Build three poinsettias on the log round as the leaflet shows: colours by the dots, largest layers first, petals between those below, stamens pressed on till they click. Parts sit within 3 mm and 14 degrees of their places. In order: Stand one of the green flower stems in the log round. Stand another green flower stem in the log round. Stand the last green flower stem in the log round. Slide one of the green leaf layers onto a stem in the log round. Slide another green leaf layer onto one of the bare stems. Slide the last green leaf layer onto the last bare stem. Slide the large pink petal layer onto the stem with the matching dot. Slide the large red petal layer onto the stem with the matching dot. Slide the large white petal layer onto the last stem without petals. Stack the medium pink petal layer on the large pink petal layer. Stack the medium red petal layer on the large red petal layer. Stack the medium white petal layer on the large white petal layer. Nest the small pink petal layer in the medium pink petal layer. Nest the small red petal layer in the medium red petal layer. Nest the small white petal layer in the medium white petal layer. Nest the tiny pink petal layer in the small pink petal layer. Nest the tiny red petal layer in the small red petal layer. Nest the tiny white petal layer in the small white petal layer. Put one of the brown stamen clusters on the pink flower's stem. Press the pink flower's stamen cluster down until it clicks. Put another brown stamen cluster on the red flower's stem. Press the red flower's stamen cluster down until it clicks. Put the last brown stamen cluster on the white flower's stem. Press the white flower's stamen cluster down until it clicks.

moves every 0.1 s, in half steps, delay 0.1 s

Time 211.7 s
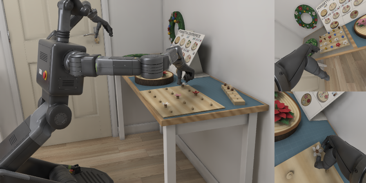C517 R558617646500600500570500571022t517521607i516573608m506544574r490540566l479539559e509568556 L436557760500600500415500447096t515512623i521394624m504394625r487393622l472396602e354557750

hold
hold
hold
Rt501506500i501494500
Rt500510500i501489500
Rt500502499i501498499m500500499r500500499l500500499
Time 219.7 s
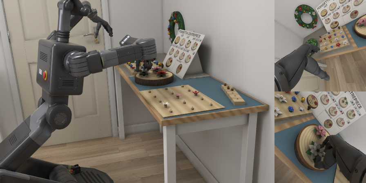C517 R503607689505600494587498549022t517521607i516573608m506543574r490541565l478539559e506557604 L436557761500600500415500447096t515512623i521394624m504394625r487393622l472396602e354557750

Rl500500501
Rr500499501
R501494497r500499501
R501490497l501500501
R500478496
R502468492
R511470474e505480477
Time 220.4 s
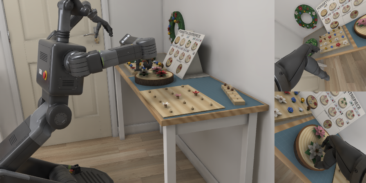C517 R503605689505600494587498549022t517521607i516573608m506543574r490540566l479539560e506556604 L436557761500600500415500447096t515512623i521394624m504394625r487393622l472396602e354557750

R524484444500502500500e515488448
R535502414501506502500t500502500i500499500e524498419
R544508398501508502500t500504499i501496499m500500499r500500499l500501499
R547512394504510503500t500501500i500499500m500501500r500500501l500501500
R548510392503510501500t500504499i501496499m500500499r500500499l500500499
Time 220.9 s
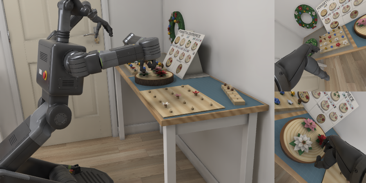C517 R512603670504600495589498545019t517523606i517570607m506544574r490540566l479539559e510555585 L436557760500600500415500447096t515512623i521394624m504394625r487393622l472396602e354557750

R546510393503510501500t500499500i500499500m500500501r500500501l500500501
R548510392501510502500t500502499i500497499m500500499r500500499l500500499e498510389
R548512392502510504500t500499501i500502501m500500501r500500501l500500501e489508389
R548512392502510504500
R546512393502510504500
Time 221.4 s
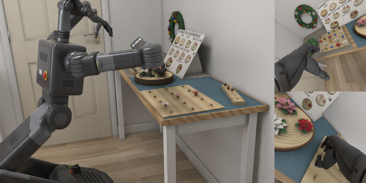C517 R523606644502600497593499537018t517524606i517570608m506544574r490540566l478539560e509558557 L436556760500600499415500447096t515512623i521394624m504394625r487393622l472396602e354557750

R546510393503510501500t500499500
R549510393503512501500
R548512392503512501500
R546512393501510502500e453508410
R546510393501508502500
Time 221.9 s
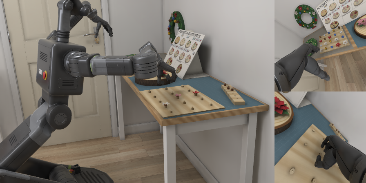C517 R533609621501600499596499529019t517523606i517571608m506544575r490540566l478539560e502562538 L436557760500600500415500447096t515512623i521394624m504394625r487393622l472396602e354557750

R544508398503508501500
R540508407503508501500
R532506425
R522504449500504500500
R511502471
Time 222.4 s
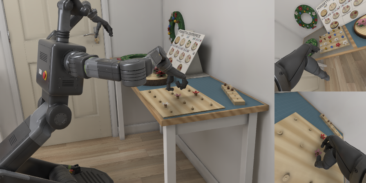C517 R542612600500600500597500524019t517523606i517571608m506544575r490540566l478539560e490565520 L436556760500600500415500447096t515512623i521394624m504394625r487393622l472396602e354557750

hold
hold
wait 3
R498498501
hold
hold
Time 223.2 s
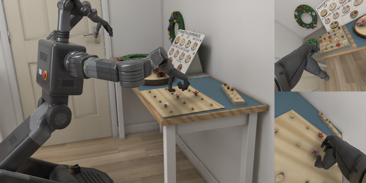C517 R544612598500600500597500523019t517523606i517571608m506544575r490540566l478539560e489565518 L436557760500600500415500447096t515512623i521394624m504394625r487393622l472396602e354557750

R497498499
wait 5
R499506498
R499514498
R499522498
R499524498
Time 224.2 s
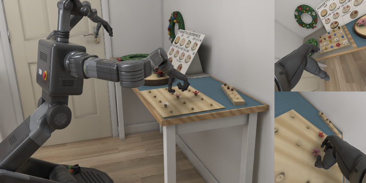C517 R543614598500600500597500523019t517523606i517571608m506544575r490540566l478539560e489565518 L436557760500600500415500447096t515512623i521394624m504394625r487393622l472396602e354557750

R497522499
R498516501
hold
R499502498
hold
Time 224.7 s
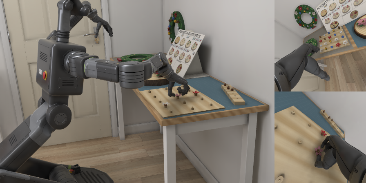C517 R543618598500600500597500523019t517523606i517571608m506544575r490540566l478539560e489566518 L436557760500600500415500447096t515512623i521394624m504394625r487393622l472396602e354557750

Rt500506500i500494500
Rt501511500i501489500
Rt500502499i500498499m500500499r500500499l501500499
Rt500498500i500499500m500500499
Rt500497499i500497499
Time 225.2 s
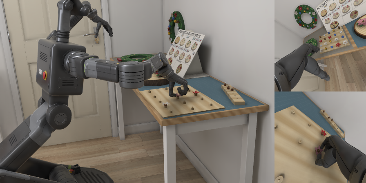C517 R543618598500600500597500523010t517529607i518565608m506544574r490540566l479539560e489566518 L436557760500600500415500447096t515512623i521394624m504394625r487393622l472396602e354557750

Rt500500499i501495499m500500497r500500497l500500498
Rm500500497l500500497
Rt500504500i500500501m500500501r500500501l500500501
Rt500500501i500499500
Rt500502500i500497499m500500501r500501500l500500501
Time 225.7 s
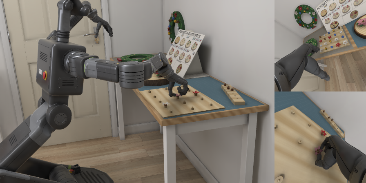C517 R543618598500600500597500523011t517527606i518563608m506544571r490540564l479539557e489566518 L436557760500600500415500447096t515512623i521394624m504394625r487393622l472396602e354557750

Rm500500497r500500497l500500497
Rt501503499i501496498r500500497l501500497
R498496501i501496499m500500497r500500497
R498492501m500500497r500500497l500501498
R500484500t500502499m500500497
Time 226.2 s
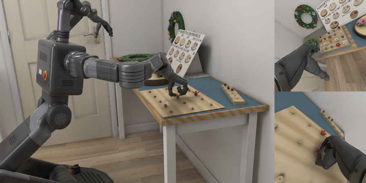C517 R543618598500600500597500523010t517529607i518563608m506543570r490540562l479539556e489566518 L436557760500600500415500447096t515512623i521394624m504394625r487393622l472396602e354557750

R499476498
R499470498m500501498r500501499l500501498
R497468499
R498474501
hold
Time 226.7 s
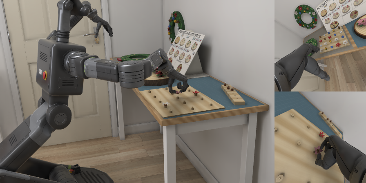C517 R543613598500600500597500523010t518529607i518563609m506544566r490541560l478541554e489565518 L436557760500600500415500447096t515512623i521394624m504394625r487393622l472396602e354557750

hold
R499498498
hold
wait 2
R496496509500498500500
R495494523500496500500
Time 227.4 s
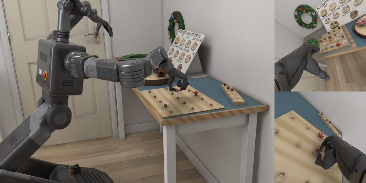C517 R543612598500600500597500523010t518529607i518563609m506545566r490541560l478541553e489565518 L436557760500600500415500447096t515512623i521394624m504394625r487393622l472396602e354557750

R491490550500490500500e527490528
R488486573500484500500
R484480596500478500500
R482478608500474500500
R480480614502472499500
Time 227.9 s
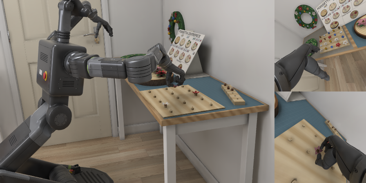C517 R541609614500600500594500535010t518529607i518563609m506545566r490541560l478541553e496563526 L436557760500600500415500447096t515512623i521394624m504394625r487393622l472396602e355557750

R480480614502470499500
R480478614503470501500e538484582
R480478614501468502500e535482588
R480478614502466499500e529486587
R480482614502466499500e526490593
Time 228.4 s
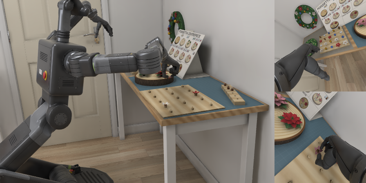C517 R537604641499600500582501557010t518529607i518563609m506545566r490541560l478541553e506560546 L436556760500600500415500447096t515512623i521394624m504394625r487393622l472396602e354557750

R482480613502466499500
R484478612502466499500
R483480605502466499500
R482484601502468499500
R482486604502470499500e500494591
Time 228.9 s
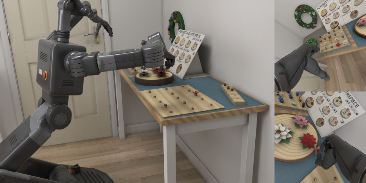C517 R533600668499600500563500578010t518529607i518563609m506545566r490541560l478541553e511558568 L436557761500600500415500447096t515512623i521394624m504394625r487393622l472396602e354557750

R482486608502474499500
R482488613502474499500
R481488611502474499500
R483492603502476499500
R485490588502482499500
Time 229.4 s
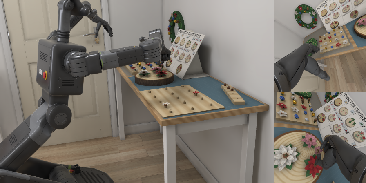C517 R529598698500600500541500591010t518529607i518563609m506545566r490541560l478541553e508558598 L436557761500600500415500447096t515512623i521394624m504394625r487393622l472396602e354557750

R489492563502488499500
R492492539502492499500
R497496515
hold
R501498497
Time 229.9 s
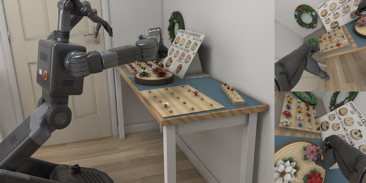C517 R527597708500600500536500593010t518529607i518563609m506545566r490541560l478541553e505559608 L436557760500600500415500447096t515512623i521394624m504394625r487393622l472396602e354557750

hold
R499498498
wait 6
R502496495
Rt499501499r499501499
hold
hold
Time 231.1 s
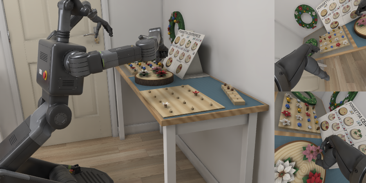C517 R527597707500600501536500593010t517529607i518563609m506545566r490541559l478541553e505559608 L436557761500600500415500447096t515512623i521394624m504394625r487393622l472396602e354557750

hold
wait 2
R495506498
R491514500e498500505
R489522501
R492520502499500498500
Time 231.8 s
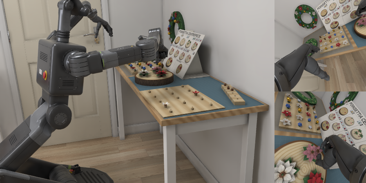C517 R527599708500600500536500593010t517529607i518563608m506545566r490542559l478541553e505559608 L436557760500600500415500447096t515512623i521394624m504394625r487393622l472396602e354556750

R493520499
R497516499
R501512497
R501508497
hold
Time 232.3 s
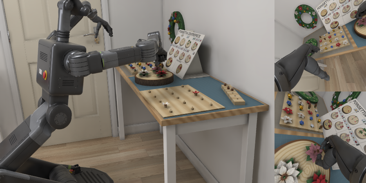C517 R526603708500600500536500593010t517529607i518563608m506545566r490542559l478541553e505561608 L436557761500600500415499447096t515512623i521394624m504394625r487393622l472396602e354557750

R498500496
hold
hold
R501502497
R501506497
R498510496
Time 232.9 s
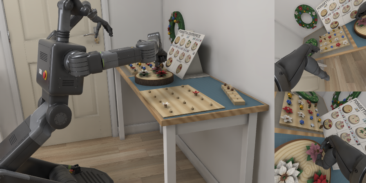C517 R526605708500600500536500593010t517529607i518563608m506545566r490542559l478541553e505561608 L436557761500600500415500447096t515512623i521394624m504394625r487393622l472396602e354556750

R498508496i500497499
Rt500501500i500499500
Rt500499500i500501500
Rt500498500
R499498498t500497500i500502500
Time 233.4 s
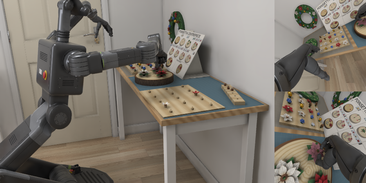C517 R526606708500600500536500593010t517528607i518563609m506545566r490542559l478541553e505562608 L436557760500600500415500447096t515512623i521394624m504394625r487393622l472396602e354556750

Rt499496500i499506500m500500502r500500501l500499501
Rt500497500m500499505r500499504l500500502
Ri499504499m500499505r500499505l500500503
Rm500499505r500499505l500500503
hold
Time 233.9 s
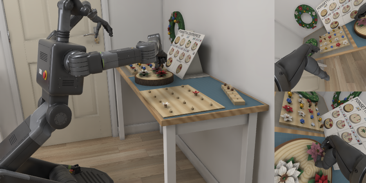C517 R526606708500600500536500593017t517524607i517569608m506543572r490541564l478541556e505562608 L436557761500600500415500447096t515512623i521394624m504394625r487393622l472396602e354556750

Rm500500502r500500502l500500502
Rm500500501
Rr500500501l501500501
Rm500500501
Rl501499501
hold
R498494496
R498488496l500499501
R502478492
R506472483
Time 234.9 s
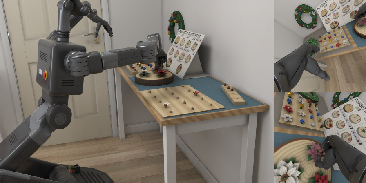C517 R526605708500600500536500593017t517524607i517570608m506543574r490540566l479539559e505562608 L436557761500600500415500447096t515512623i521394624m504394625r487393622l472396602e354556750

R517474456500502500500t500499500i500501500
R529484425
R544492398e530498408
R549498386501502502500e525500397
R550500383499504503500
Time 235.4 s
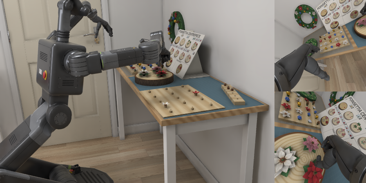C517 R532601693501600500537500593019t517523607i517571608m506543574r490540566l478539560e510560591 L436557760500600500415500447096t515512623i521394624m504394625r487393622l472396602e354557750

R547502383
R547508383498504501500
R549512382500504500500
R548516384500504500500e496512409
R548516384500504500500e490510412
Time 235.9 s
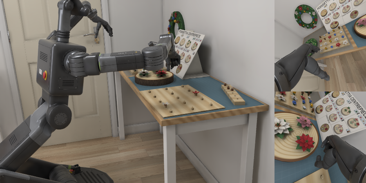C517 R543603668500600500540500592019t517523607i517571608m506543574r490540566l478539560e512563571 L436557760500600499415500447096t515512623i521394624m504394625r487393622l472396602e354557750

R548514384500504500500e487508418
R548516384500504500500e483514420
R548516384498504501500e480512426
R548516384498504501500e479512432
R548512384e477510437
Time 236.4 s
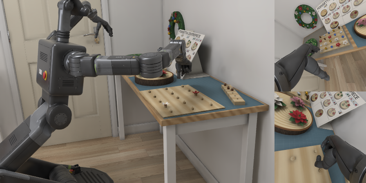C517 R555608638500600500543500590019t517523607i517571608m506543574r490540566l478539560e507566547 L436557760500600500415499447096t515512623i521394624m504394625r487393622l472396602e354557750

R548516384500504500500e474510441
R547514390
R543514396500504500500
R534512417
R525506441
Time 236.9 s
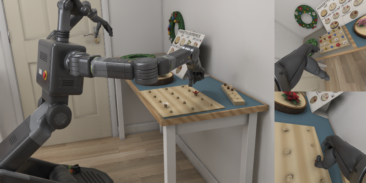C517 R566611615500600500545500589019t517523607i517571608m506543574r490540566l478539560e502568537 L436556760500600500415500447096t515512623i521394624m504394625r487393622l472396602e354556750

R512502468
R506498485
hold
hold
hold
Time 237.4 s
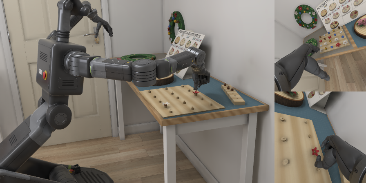C517 R569612606500600500545500589019t517523607i517571608m506543574r490540566l478539560e501569535 L436557760500600500415500447096t515512623i521394624m504394625r487393622l472396602e354557750

R497498499
hold
hold
hold
hold
hold
hold
R498498501
R496498502
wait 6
R499504498
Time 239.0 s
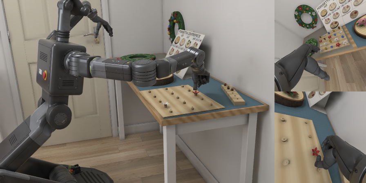C517 R569612607500600500545500589019t517523607i517571608m506543574r490540566l478539560e501569535 L436557760500600500415500447096t515512623i521394624m504394625r487393622l472396602e354557750

R499512498
R497520499
R498524501500502500500
R497522499
R499516498
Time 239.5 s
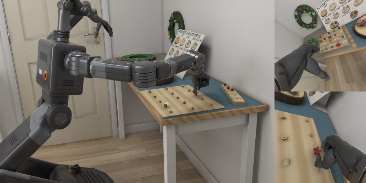C517 R569617607500600500546500589019t517523607i517571608m506543574r490540566l478539560e501570534 L436557760500600500415500447096t515512623i521394624m504394625r487393622l472396602e354557750

R499508498
hold
R498498501
Rt500503500i500497500
Rt501509500i501492500
Rt500507500i500498500
